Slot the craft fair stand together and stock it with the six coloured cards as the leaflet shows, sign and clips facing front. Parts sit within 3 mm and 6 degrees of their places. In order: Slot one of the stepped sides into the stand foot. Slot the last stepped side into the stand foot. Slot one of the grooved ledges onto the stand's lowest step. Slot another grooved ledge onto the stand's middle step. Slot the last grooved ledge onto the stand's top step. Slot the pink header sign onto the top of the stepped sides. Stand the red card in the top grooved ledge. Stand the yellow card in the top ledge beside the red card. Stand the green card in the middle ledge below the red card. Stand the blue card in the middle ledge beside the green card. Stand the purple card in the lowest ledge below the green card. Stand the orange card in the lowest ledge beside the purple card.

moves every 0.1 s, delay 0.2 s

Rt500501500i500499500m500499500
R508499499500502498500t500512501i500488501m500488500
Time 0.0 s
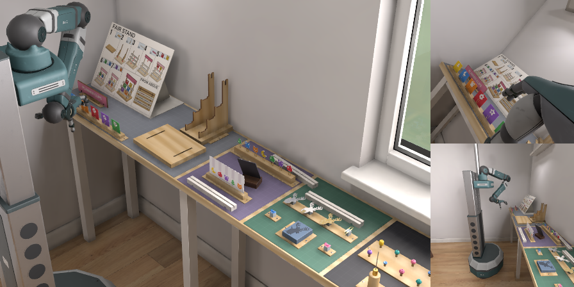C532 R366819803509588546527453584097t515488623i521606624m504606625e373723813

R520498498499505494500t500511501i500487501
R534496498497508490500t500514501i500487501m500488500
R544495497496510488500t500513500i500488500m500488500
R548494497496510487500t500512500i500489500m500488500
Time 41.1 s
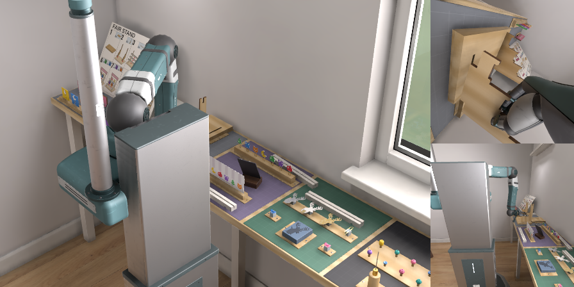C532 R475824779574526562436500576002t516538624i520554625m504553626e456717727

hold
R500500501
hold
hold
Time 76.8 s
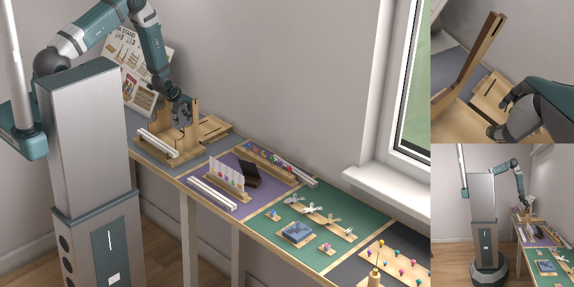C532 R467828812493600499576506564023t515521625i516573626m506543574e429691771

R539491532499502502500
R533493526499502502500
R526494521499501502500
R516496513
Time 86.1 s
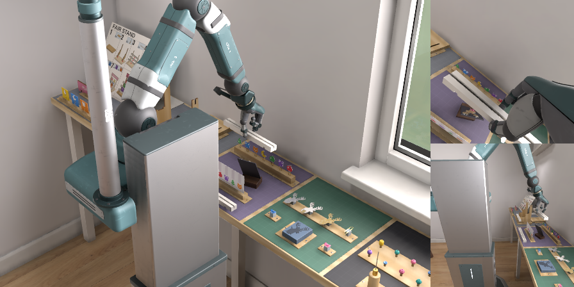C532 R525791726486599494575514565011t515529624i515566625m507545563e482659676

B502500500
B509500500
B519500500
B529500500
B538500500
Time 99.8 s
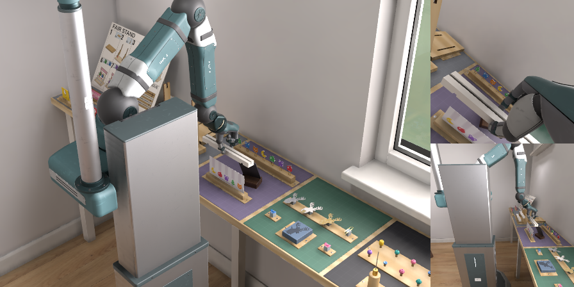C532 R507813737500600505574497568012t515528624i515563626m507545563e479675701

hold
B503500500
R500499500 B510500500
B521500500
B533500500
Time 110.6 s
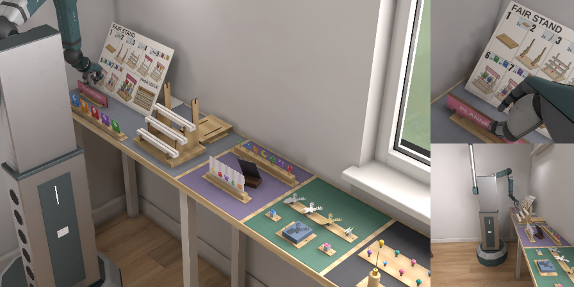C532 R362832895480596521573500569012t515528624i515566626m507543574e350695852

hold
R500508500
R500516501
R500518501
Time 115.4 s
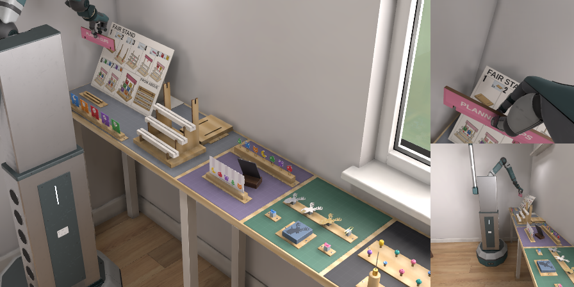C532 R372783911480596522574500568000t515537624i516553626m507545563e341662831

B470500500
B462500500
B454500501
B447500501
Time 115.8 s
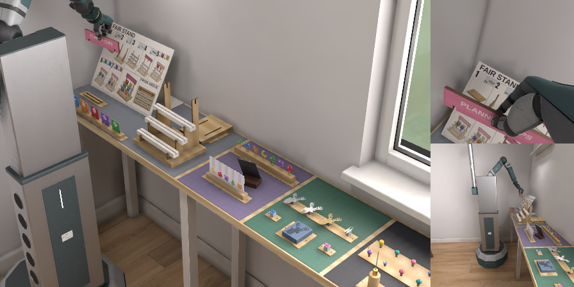C532 R380783902480596522574500568000t515537624i516553626m507545563e349662823

B441500501
B436500500
B431500500
B429500500
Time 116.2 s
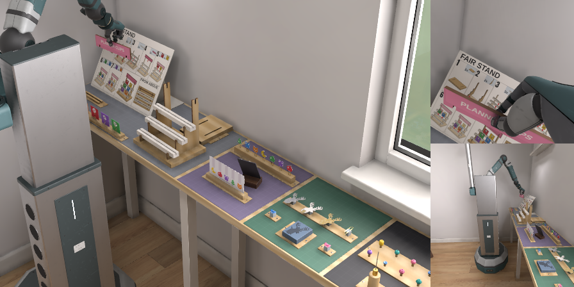C532 R393783887480596522573500568000t515537624i516553626m507545563e360662810

B426500501
B425500501
B425500501
B427500501
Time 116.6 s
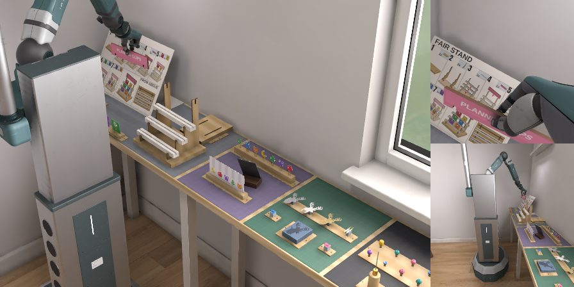C532 R413783866480596522573500568000t515537624i516553626m507545563e379662789

B429500501
B433500500
B437500500
B443500500
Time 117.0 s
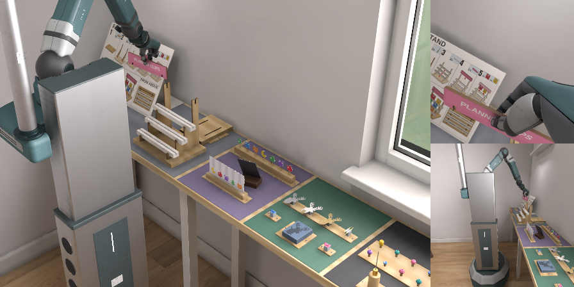C532 R433783844480596522573500568000t515537624i516553626m507545563e400662767

B449500501
B456500500
B464500500
B473500500
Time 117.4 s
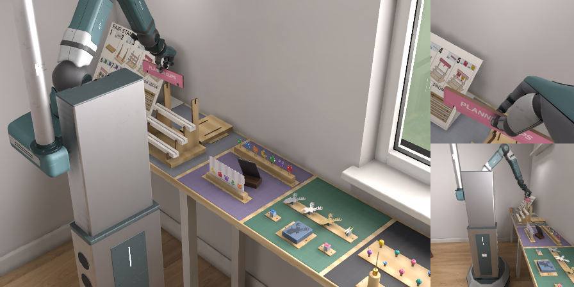C532 R448783827480596522573500568000t515537624i516553626m507545563e416662749

B481500501
B490500500
hold
hold
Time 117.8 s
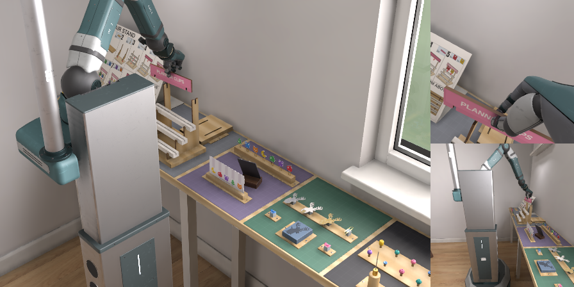C532 R455783819480596522573500568000t515537624i516553626m507545563e424662740

hold
hold
R502499498
R506494493501502500500
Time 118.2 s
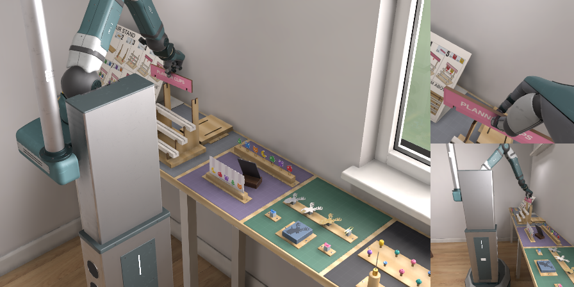C532 R455783819480596522573500568000t515537624i516553626m507545563e425662739

R511491486502504500500
R516496481502506500500
R518504480502506500500
R514510485501505500500
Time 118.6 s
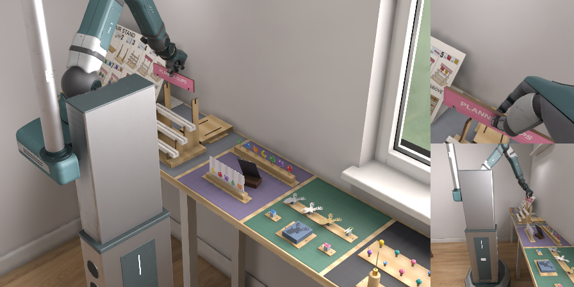C532 R458781816481595524576498565000t515537624i516553626m507545563e425661737

R510511490501503500500
R505507494
hold
hold
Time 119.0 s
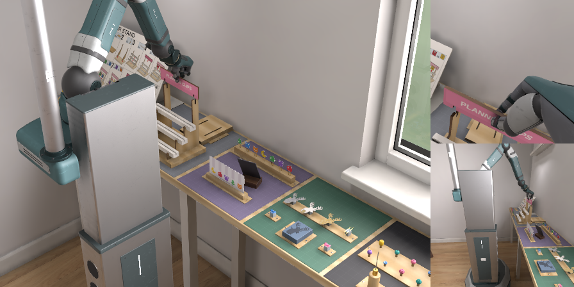C532 R463785810483595527580497560000t515537624i516553626m507545563e428661736

R500500500500500500500
hold
R500503500
R501506499501501500500
R501507499
R500507500
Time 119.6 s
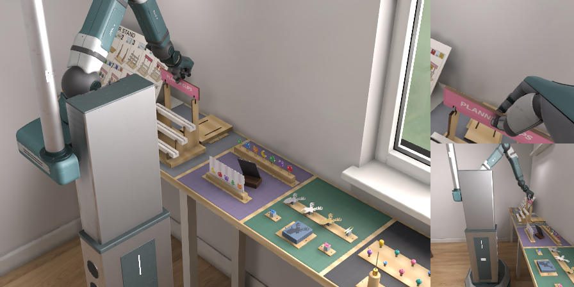C532 R464785810483595527580497560000t515537624i516553626m507545563e429662736

R500504500
hold
hold
hold
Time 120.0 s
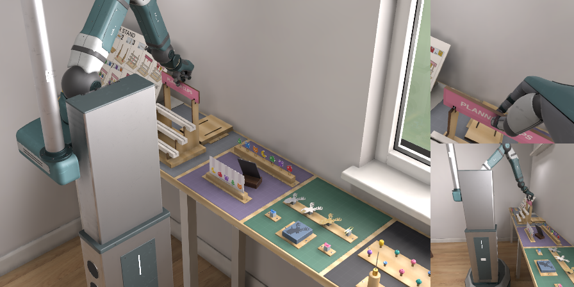C532 R464788810483594528580497560000t515537624i516553626m507545563e430664738

R500501500
R500502500
R500504500
R500505500
R499506500
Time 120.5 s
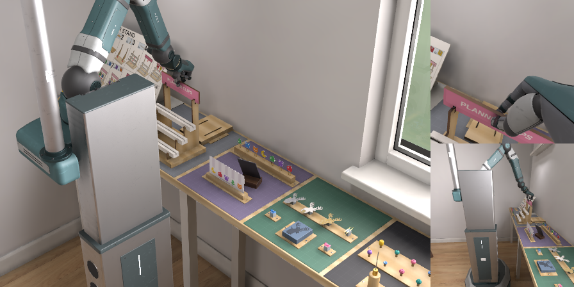C532 R464788810483595528580497560000t515537624i516553626m507545563e430664738

R499505500
R500505500
R500505500
R500506500
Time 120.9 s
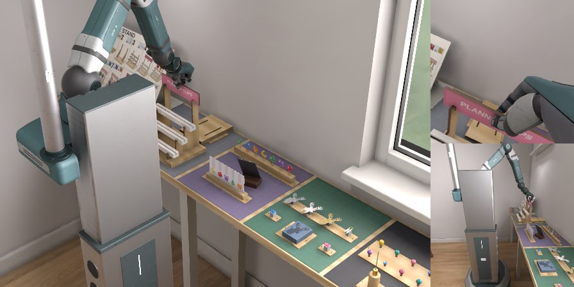C532 R464791810483594528580497560000t515537624i516553626m507545563e430665739

R500506500
R500505500
R500505500
R500504500
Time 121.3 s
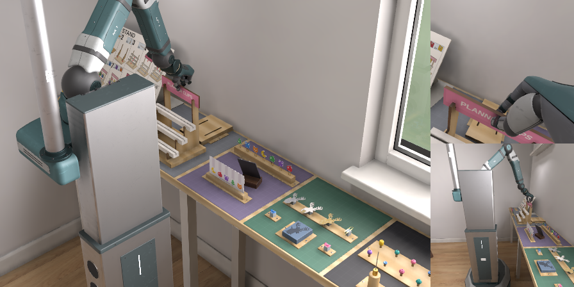C532 R464793810483594528580497560000t515537624i516553626m507545563e431667741

hold
R500501499
hold
hold
Rt501503499i501495498
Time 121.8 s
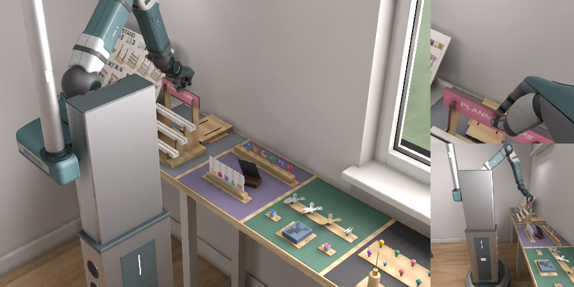C532 R464794810483594528580497560000t515537624i516553626m507545563e432668742

Rt500499500i500499500
Rt500498500i500502500
Rt500496500i499504500
Rt500490500i499514499m500500502
Ri499515498m500499505
Rt500495500i499510499m500499504
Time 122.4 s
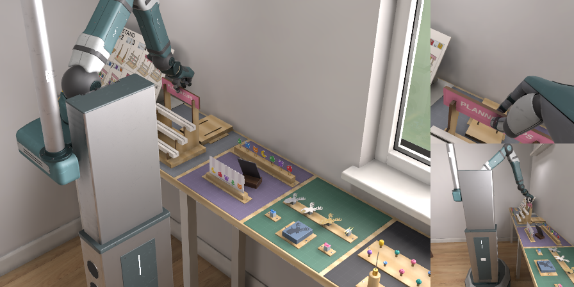C532 R464795810483595528580497560002t515534624i516556626m507545563e432668742

Ri500502500m500499507
R500496501
R500490500m500500505
R498484496
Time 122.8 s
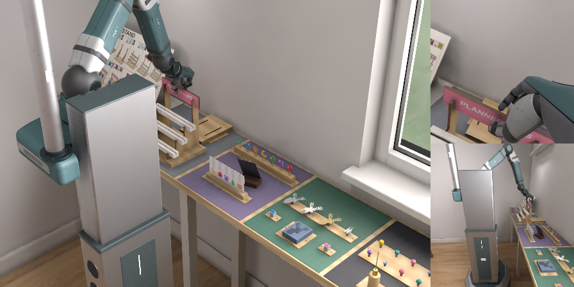C532 R464795810483595528580497560014t515527624i515568625m507543570e432668741

R496481490500499499500m499500502
R492485478501499498500
R487495464501499497500
R484509457501499496500
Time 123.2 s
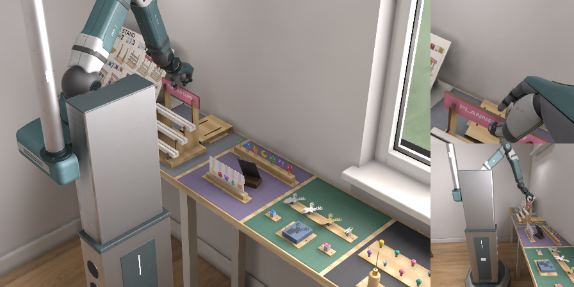C532 R463789808483595528580496560014t515527624i516567625m506543573e430664738

R485524458502499495500
R487537464502499495500
R489544470501499495500
R490545474501499496500
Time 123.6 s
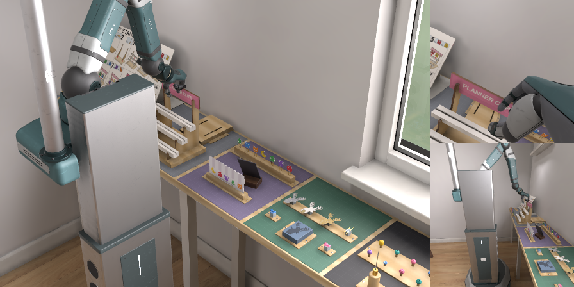C532 R458792792489595530579490561013t515527624i516567625m506543574e430661735

R491542476501499496500
R493535481501499496500
R494527485
R496518490500500498500
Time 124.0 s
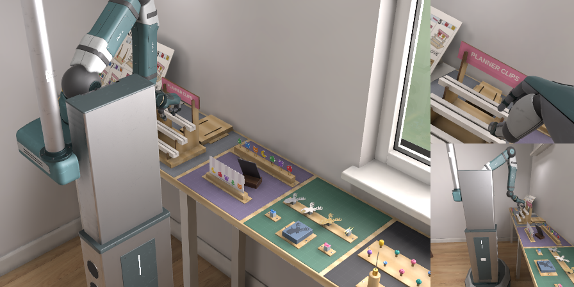C532 R454809781494595532577484562013t515527624i516567625m506543574e439677746

R498508495500500499500
hold
R500500500
hold
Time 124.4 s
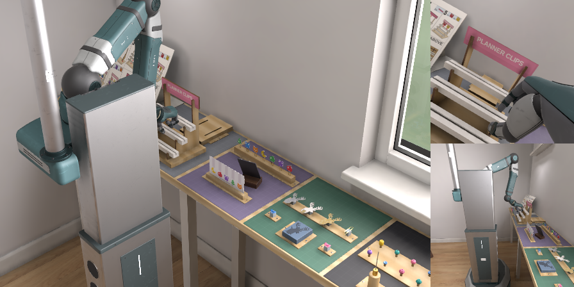C532 R453817777497595532576481562013t515527624i516567625m506543574e442687750

B502500500
B508500500
B517500500
B527500500
B536500500
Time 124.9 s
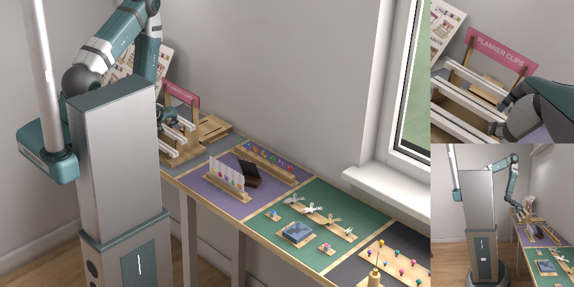C532 R452817777497595532576482562013t515527624i516567625m506543574e442687751

B545500500
B552500500
B558500500
B564500501
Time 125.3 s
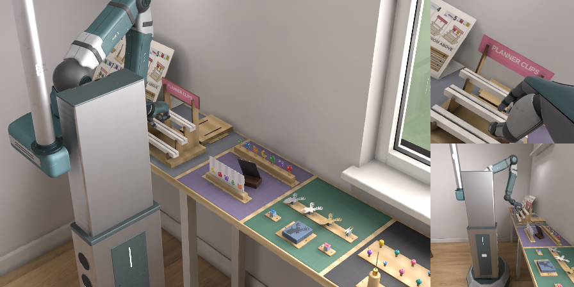C532 R441817789497595532576482562013t515527624i516567625m506543574e429687766

B569500501
B571500500
B573500500
B574500500
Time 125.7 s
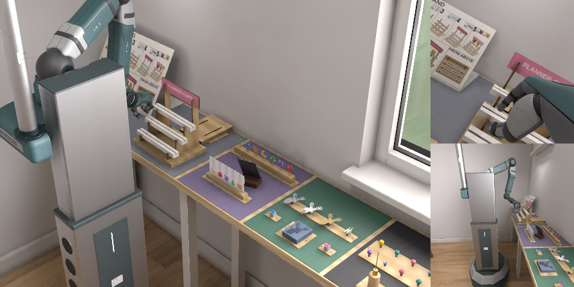C532 R422817809497595532576482562013t515527624i516567625m506543574e410686786

B573500500
B572500500
B569500501
B564500501
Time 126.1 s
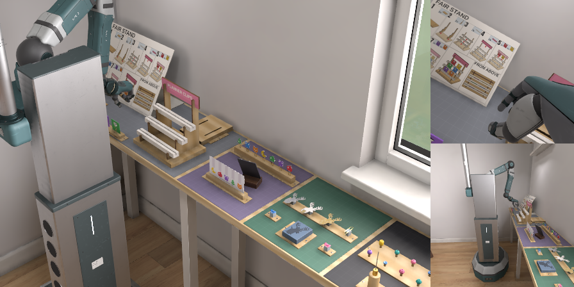C532 R402817831497595532576482562013t515527624i516567625m506543574e389686808

B558500500
B551500500
B545500500
B536500500
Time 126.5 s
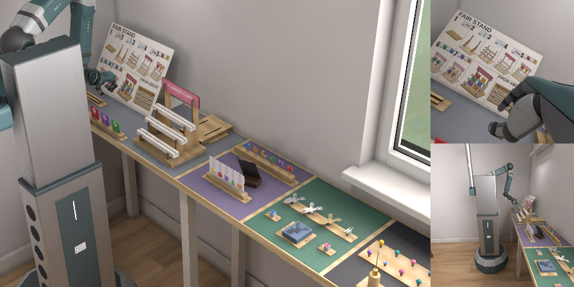C532 R384817850497595532576482562013t515527624i516567625m506543574e373686826

B527500500
B518500500
B509500500
hold
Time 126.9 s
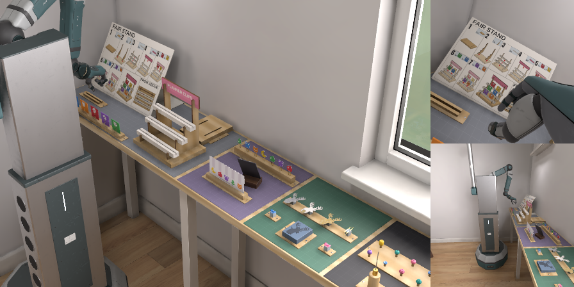C532 R375817861497595532576482562013t515527624i516567625m506543574e364686835

hold
hold
hold
R498509492500500498500t500502500i500498500
